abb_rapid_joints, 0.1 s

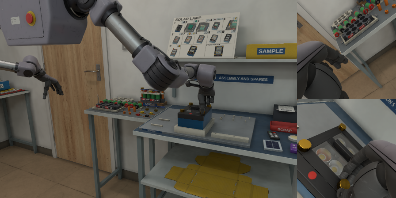R joints -4 44 94 53 -53 -14, 459 -488 129, -1 0 -100, 97 25 -1, 14, tips 15 33 123, 22 62 125, 5 62 125, -11 40 61, -27 38 55. L joints -53 51 136 1 -46 51, 274 360 178, 0 0 -100, -100 0 0, 96, tips 15 12 123, 26 -105 124, 5 -106 125, -16 -106 122, -40 -102 103. Torso joints 569. Base. Camera -596 -771 451, 85 47 -23, 48 -88 -3
T_ROB_R: MoveAbsJ [-4.3,44.3,94.3,53.0,-53.2,-14.5], vmax, fine, tool0;
T_ROB_R: g_MoveTo 14.2;
T_ROB_R: Set_thumb [14.7,33.0,123.4];
T_ROB_R: Set_index [21.8,62.2,125.4];
T_ROB_R: Set_middle [5.0,62.2,125.3];
T_ROB_R: Set_ring [-11.4,40.2,60.6];
T_ROB_R: Set_little [-27.1,37.7,55.2];
T_ROB_L: MoveAbsJ [-52.6,51.5,135.7,0.5,-46.0,51.1], vmax, fine, tool0;
T_ROB_L: g_MoveTo 96.0;
T_ROB_L: Set_thumb [15.0,12.0,123.1];
T_ROB_L: Set_index [25.9,-105.4,124.4];
T_ROB_L: Set_middle [5.0,-106.2,125.3];
T_ROB_L: Set_ring [-16.1,-106.4,121.7];
T_ROB_L: Set_little [-39.7,-102.0,103.2];
Set_torso [568.7];
Set_base [0.0,0.0,0.0];

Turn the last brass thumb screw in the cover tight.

T_ROB_R: MoveAbsJ [-6.3,36.9,98.3,24.4,-55.1,20.9], vmax, fine, tool0;
T_ROB_R: g_MoveTo 0.4;
T_ROB_R: Set_thumb [16.1,46.8,118.6];
T_ROB_R: Set_index [21.1,53.9,123.0];
T_ROB_R: Set_middle [5.0,54.6,122.3];
T_ROB_R: Set_ring [-11.4,40.2,59.5];
T_ROB_R: Set_little [-27.1,37.6,53.9];
T_ROB_L: MoveAbsJ [-52.5,51.2,135.8,0.6,-46.1,50.8], vmax, fine, tool0;
T_ROB_L: Set_thumb [15.0,11.9,123.1];
Set_base [-0.1,-0.1,0.0];
